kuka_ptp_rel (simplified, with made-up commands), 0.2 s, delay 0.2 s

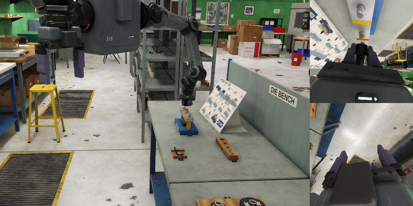R joints 2 127 -6 115 -70 32 118, 353 -497 561, 0 0 -100, 0 -100 0, 94. L joints 21 85 -85 106 -64 -45 -118, 67 608 176, -34 54 -77, -85 -53 0, 36. Torso joints 708. Base. Camera 1008 -969 730, -58 76 -29, 79 61 3

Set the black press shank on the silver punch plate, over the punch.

L: PTP_REL {A1 -0.14, A2 -1.62, A3 -0.26, A4 -1.36, A5 -1.52, A6 -1.50, A7 1.07}
L: GRIP(0.2)
